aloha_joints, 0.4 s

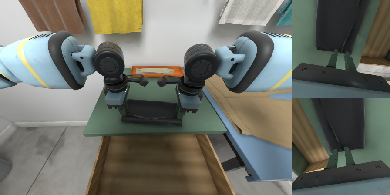R joints 143 35 -100 113 102 -85 -10, 473 -132 839, 0 -1 -100, 100 -7 0, 22. L joints 139 29 -95 107 100 -87 -18, 488 90 840, 1 0 -100, -100 9 -1, 22. Torso joints 254. Base. Head 0 45. Camera 241 0 1156, 71 0 -71, 0 -100 0
[2.423, 0.498, -1.659, 1.863, 1.748, -1.525, -0.308, 0.20, 2.493, 0.616, -1.738, 1.967, 1.784, -1.491, -0.176, 0.20, 0.254, 0.000, 0.000, 0.000, -0.002, 0.786]

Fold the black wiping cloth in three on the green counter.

[2.394, 0.496, -1.674, 1.864, 1.713, -1.504, -0.306, 0.20, 2.463, 0.617, -1.752, 1.972, 1.748, -1.470, -0.172, 0.20, 0.254, 0.000, 0.000, 0.000, -0.003, 0.783]
